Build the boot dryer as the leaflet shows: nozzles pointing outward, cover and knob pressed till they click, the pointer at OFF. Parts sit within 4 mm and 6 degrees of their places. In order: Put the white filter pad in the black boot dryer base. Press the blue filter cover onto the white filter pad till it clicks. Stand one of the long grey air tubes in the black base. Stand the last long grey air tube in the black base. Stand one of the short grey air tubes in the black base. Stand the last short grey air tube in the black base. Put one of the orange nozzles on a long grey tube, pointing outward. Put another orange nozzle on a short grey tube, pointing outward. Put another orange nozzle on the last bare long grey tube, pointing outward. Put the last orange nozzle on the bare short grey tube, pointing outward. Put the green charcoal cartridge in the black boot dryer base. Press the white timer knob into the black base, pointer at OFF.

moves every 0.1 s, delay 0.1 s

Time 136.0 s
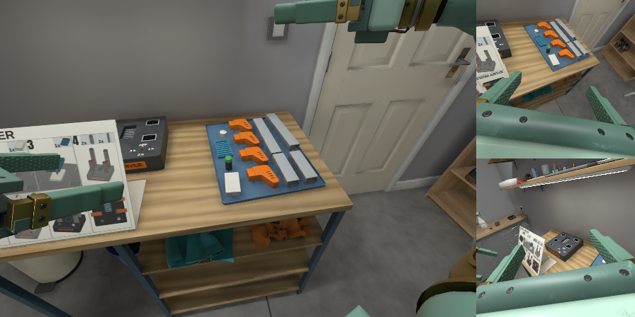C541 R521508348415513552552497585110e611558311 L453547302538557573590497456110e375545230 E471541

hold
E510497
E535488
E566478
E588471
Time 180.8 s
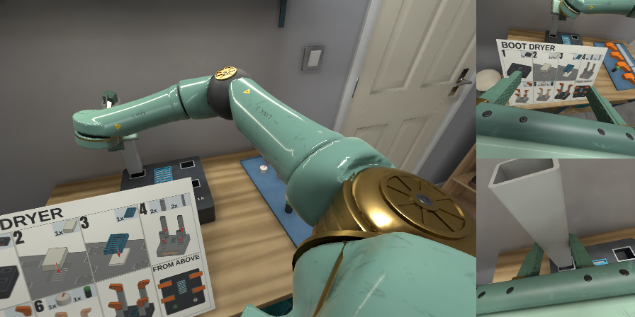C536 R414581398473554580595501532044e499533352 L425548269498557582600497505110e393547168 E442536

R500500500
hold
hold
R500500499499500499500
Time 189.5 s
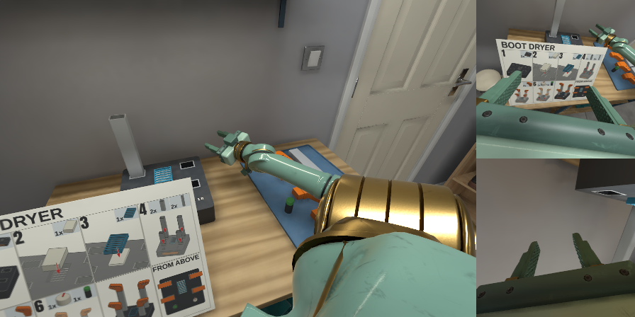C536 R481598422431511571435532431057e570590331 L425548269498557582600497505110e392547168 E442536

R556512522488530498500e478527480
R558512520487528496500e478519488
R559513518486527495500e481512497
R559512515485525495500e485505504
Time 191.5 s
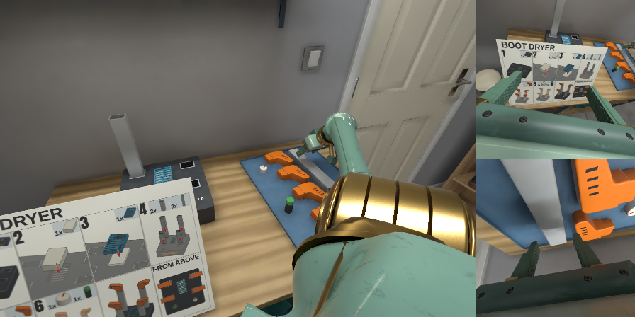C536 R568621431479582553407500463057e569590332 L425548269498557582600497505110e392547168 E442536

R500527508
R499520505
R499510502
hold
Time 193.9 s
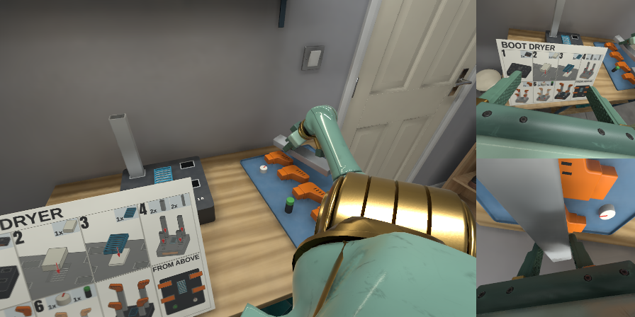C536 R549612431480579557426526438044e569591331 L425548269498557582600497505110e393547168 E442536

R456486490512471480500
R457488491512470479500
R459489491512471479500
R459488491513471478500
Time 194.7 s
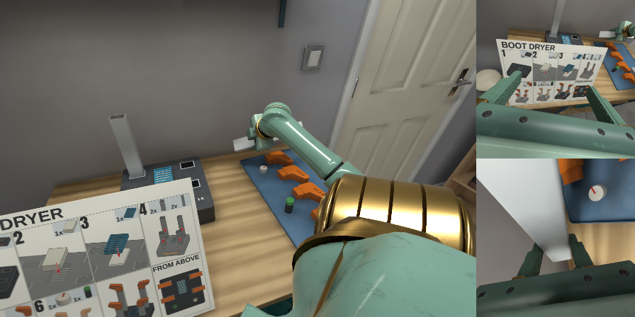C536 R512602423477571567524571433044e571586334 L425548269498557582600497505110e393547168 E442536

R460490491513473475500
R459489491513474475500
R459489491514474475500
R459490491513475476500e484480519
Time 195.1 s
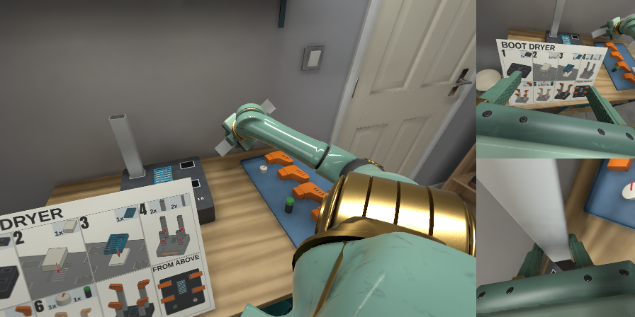C536 R494598420476566571571562466044e569577342 L425548269498557582600497505110e393547168 E442536

R457490490513476475500e476489517
R456490490513478476500e469500513
R453490490513478476500e462508509
R451490489512479477500e457512506
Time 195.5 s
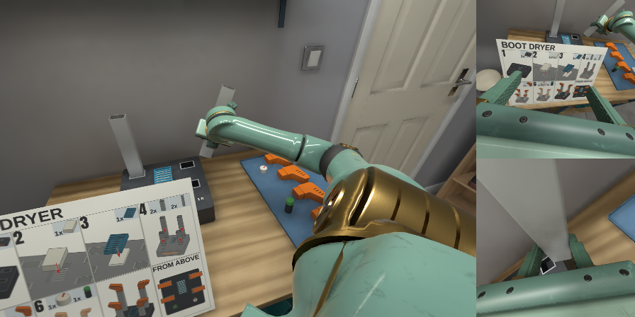C536 R476594416476562575595532505044e558573350 L425549269498557582600497505110e393547168 E442536

R451492489511483480500
R455498490509486484500
R471509493505492491500
R488519497502497497500
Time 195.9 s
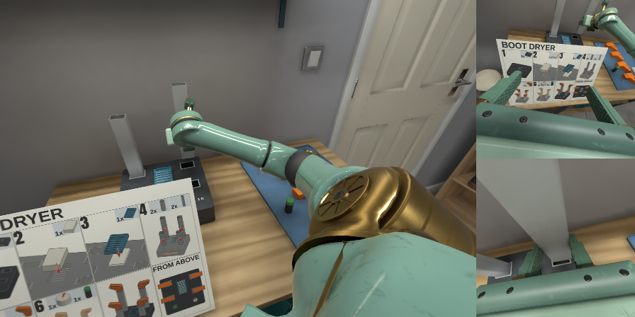C536 R456593412475558577595501530044e540578352 L425549269498557582600497505110e393548168 E442536

R498515499
hold
hold
hold
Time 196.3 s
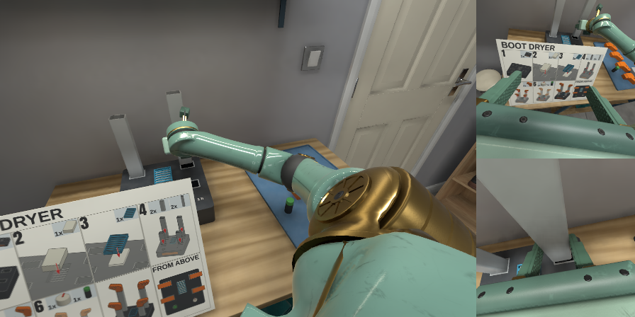C536 R454599411474558578595500531044e537580350 L425549269498557582600497505110e393548168 E442536

R502502501501500501500
R503505501502501501500
R502505500
R501503500
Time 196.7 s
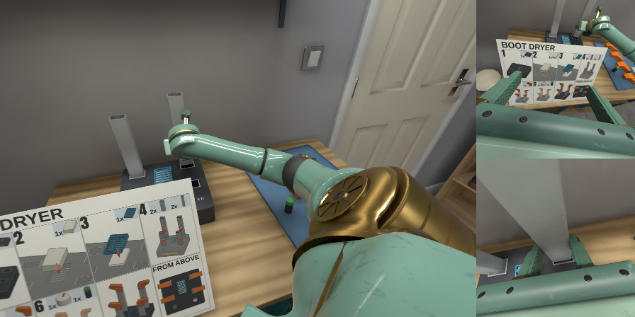C536 R455600412475556579595500531044e538580350 L425549269498557582600497505110e392548168 E442536

R501502500
hold
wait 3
R500500499
R500502499
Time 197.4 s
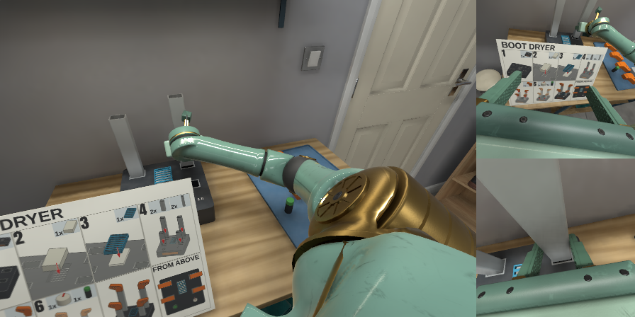C536 R455601412475556579595500530044e538581350 L425549269498557582600497505110e393548168 E442536

R500504499
R500505500
R500505500
R500505499
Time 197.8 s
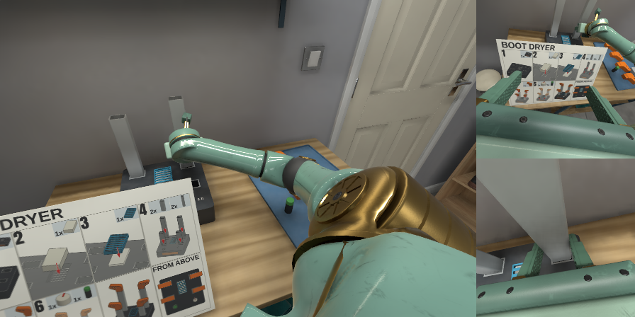C536 R455603412475556579595500530044e538581350 L425549269498557582600497505110e393548168 E442536

R500505499
R500507500
R500505500
R500504499
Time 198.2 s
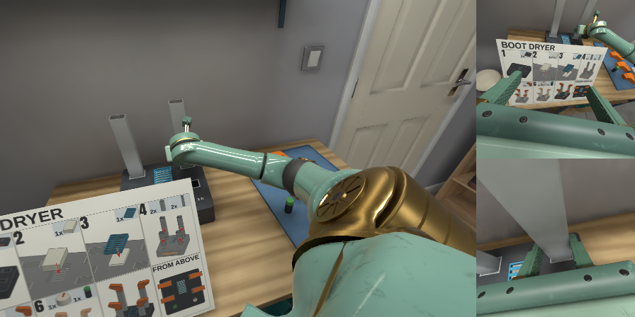C536 R455606412475556579595500531044e538582349 L425549269498557582600497505110e393548168 E442536

R500505499
R500505500
R500504500
R500504499
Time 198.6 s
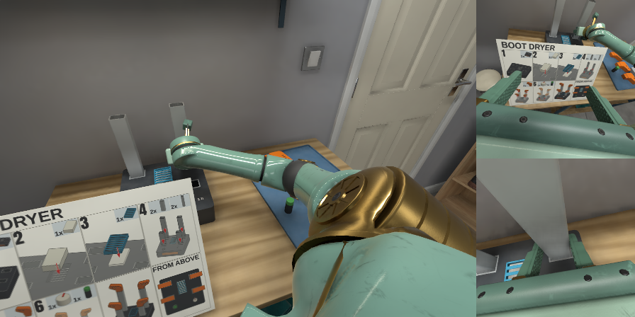C536 R455608412475556579595500530044e538583349 L425549269498557582600497505110e393548168 E442536

R500505499
R500505500
R500505500
R500505499
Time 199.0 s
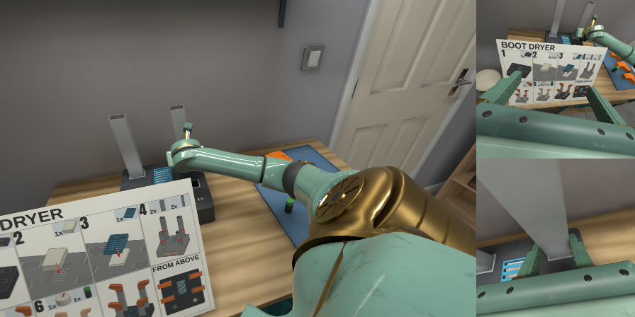C536 R455610412475556579595500530044e538583348 L425549269498557582600497505110e393548168 E442536

R500505499
R500505499
R500507500
R500510500
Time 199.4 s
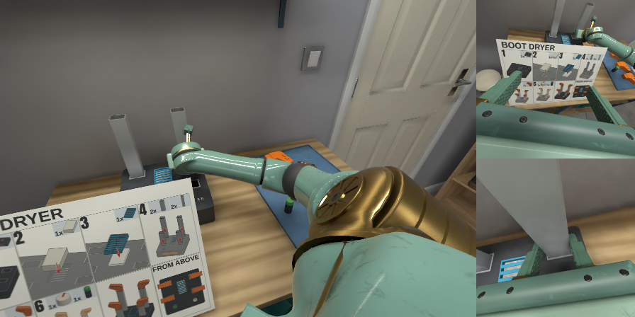C536 R455612412475556579595500530044e538584348 L425549269498557582600497505110e392548169 E442536

R500512500
R500515500
R500501502500500500500
hold
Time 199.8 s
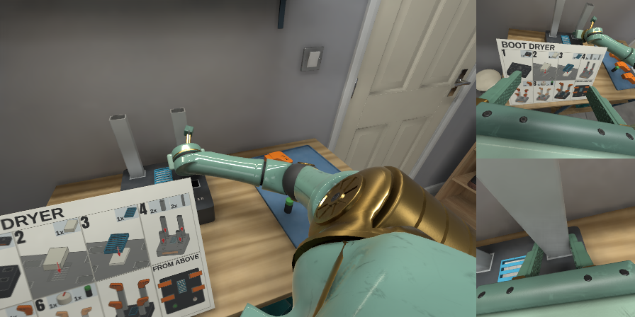C536 R455612412474554580595500530044e538584349 L425549269498557582600497505110e392548169 E442536

hold
R500501501
hold
R500501501500500500519
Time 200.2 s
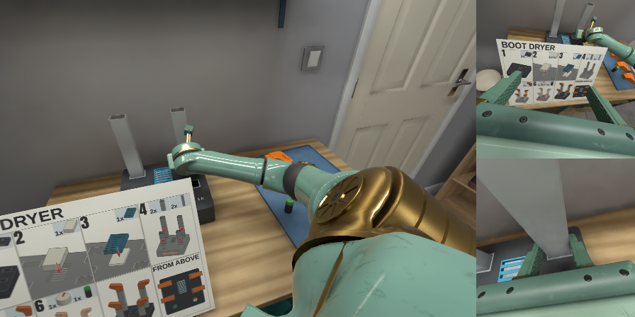C536 R455612412474555579595500531044e539584348 L425549269498557582600497505110e392548169 E442536

hold
hold
hold
R501496498
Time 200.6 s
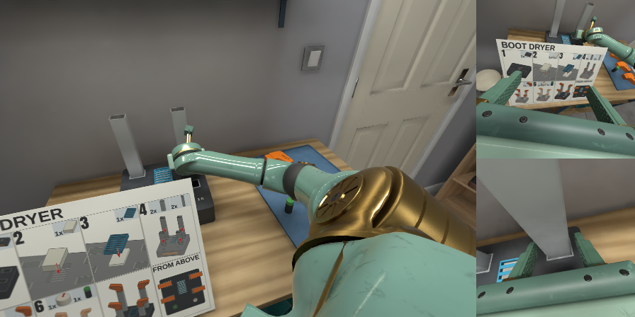C536 R455612412474555579595500531063e539584348 L425549269498557582600497505110e393548168 E442536

R503485492
R508476487
R523479484
R539492486501500500500
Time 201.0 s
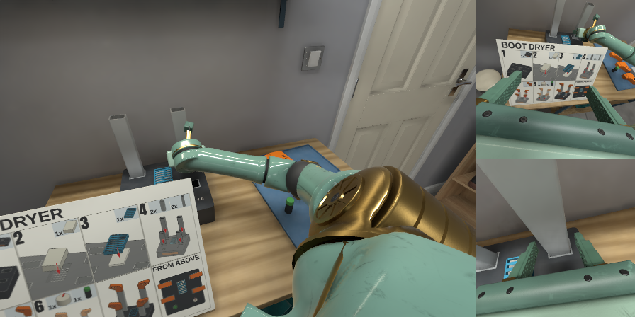C536 R456606409474555579595500531063e541582349 L425549269498557582600497505110e393548168 E442536

R549510496
R553524506502500501490
R554529513502500501500
R554527518502500500500
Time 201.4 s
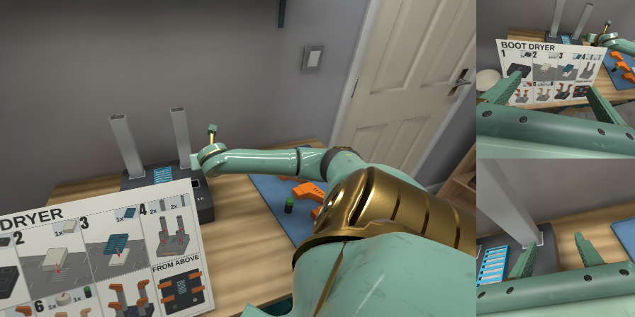C536 R476609407473553581595501531055e561572349 L425549269498557582600497505110e392548168 E442536

R555521521502500500500
R557514521502499501500
R559506520503499501500
R558499517503500500500
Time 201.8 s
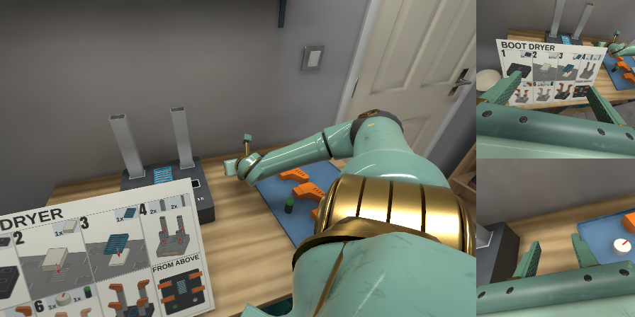C536 R500619415471549582595501532053e570549351 L425549269498557582600497505110e392548168 E442536

R560491515502500500500
R561484511502500501500
R561480503502501501500
R560479496503501500500
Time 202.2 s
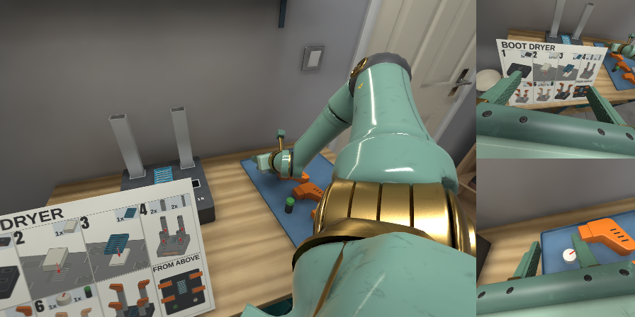C536 R525616421469546583594501534053e564526353 L425549269498557582600497505110e393548168 E442536

R557479488503500500500
R555481479502500501500
R552485470502500501500
R549489462502500501500
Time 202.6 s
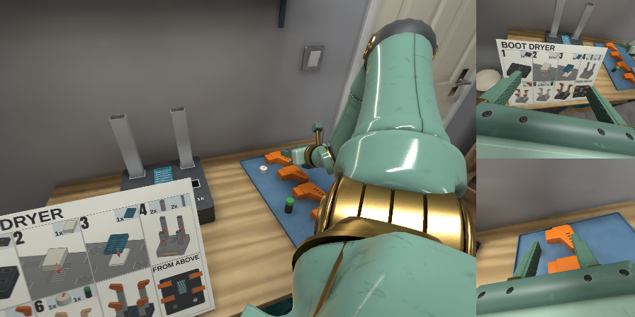C536 R550607416469544584594500535053e565514349 L425549269498557582600497505110e393548168 E442536

R544494456502500501500
R539499453502500501500
R536504449502500501500
R533507447502500501500e513517500
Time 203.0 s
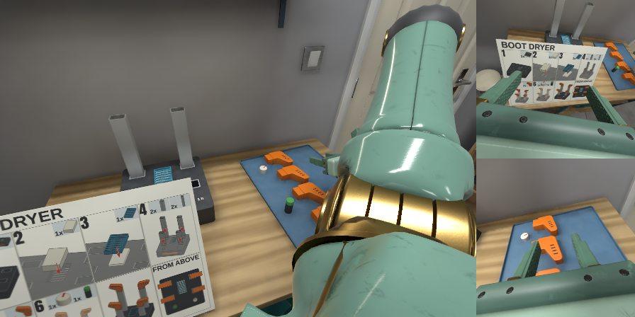C536 R570604398468542585594500535053e570511345 L425549269498557582600497505110e393548168 E442536

R531510446
R529513447
R528515447502500501500
R528517448e513550503
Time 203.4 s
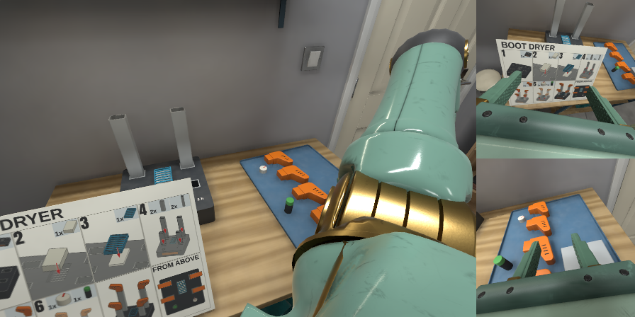C536 R584608375468541585594500535053e576520345 L425549269498557582600497505110e393548168 E442536

R527518455e504560506
R524520465501499500500
R511523485
R500523502
